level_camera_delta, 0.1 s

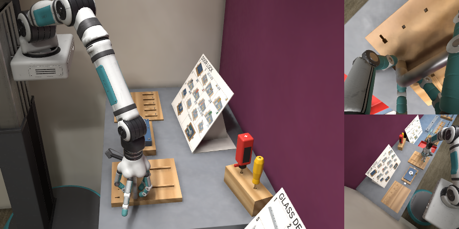R -110 844 913, 0 100 0, 99 0 14, 34, tips 0 -25 146, 112 -36 130, 15 20 146, -15 20 146, -113 -36 129. Base. Camera 1713, 1 51 86, 100 -2 0

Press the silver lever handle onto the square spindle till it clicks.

R500500500500500500491t500505500i501500498m497496500r502497500l501500500 B500500500
